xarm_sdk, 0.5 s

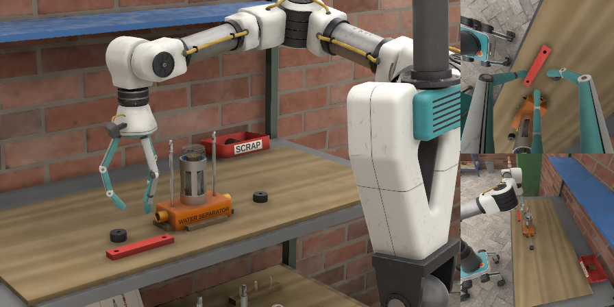R 568 82 108, 0 0 -100, 97 -22 0, 50, tips 0 -32 200, 27 16 200, -27 15 199. Base. Camera -491 1066 637, 61 -74 -29, -77 -64 -1
arm.set_servo_cartesian([568.0, 82.4, 107.9, -179.8, 0.1, 77.1])
arm.set_gripper_position(244)
arm.move_thumb(0.0, -31.6, 199.6)
arm.move_index(27.1, 15.9, 199.8)
arm.move_middle(-27.4, 15.3, 199.4)
base.move(0.0, 0.0, 0.0)

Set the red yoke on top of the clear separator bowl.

arm.set_servo_cartesian([567.3, 85.9, 66.1, -179.9, -0.2, 77.1])
arm.set_gripper_position(246)
arm.move_index(27.7, 15.9, 199.3)
arm.move_middle(-27.8, 15.4, 199.4)
base.move(0.1, 0.0, 0.0)
